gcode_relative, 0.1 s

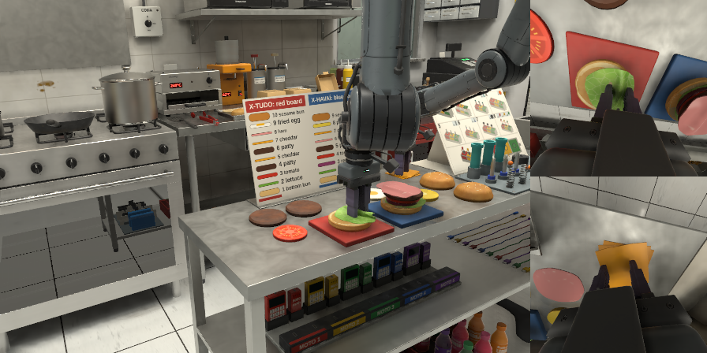R 514 -337 818, 0 0 -100, 37 -93 0, 39. L 276 71 846, 0 0 -100, 1 -100 0, 23. Base. Camera -453 735 1246, 83 -46 -30, -50 -87 -3

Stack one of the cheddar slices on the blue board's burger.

T1 G91 G1 X0.0 Y0.0 Z0.0 A0.0 B0.0 C0.0 S38.8
T2 G91 G1 X0.0 Y0.0 Z0.0 A0.0 B0.0 C0.0 S35.6
